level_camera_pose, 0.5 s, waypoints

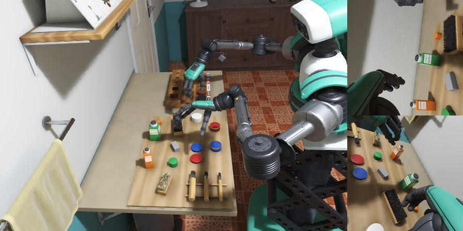R 50 681 1143, 0 100 0, -79 0 -62, 64, tips 15 7 124, 24 86 125, 6 86 125, -10 40 66, -22 39 59. L 16 683 885, -56 75 -35, 71 21 -68, 96, tips 15 12 123, 21 -106 124, 4 -106 125, -13 -107 122, -28 -104 102. Base. Camera 857, -5 58 81, 100 8 0
R513670536500600500421500438064t500500500i500500500m500500500r500500500l500500500 L504671471444575465571521432096t500500500i500500500m500500500r500500500l500500500 B500500500

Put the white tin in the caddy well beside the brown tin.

Ri500500501l501501499 L527688507412535466540513409096
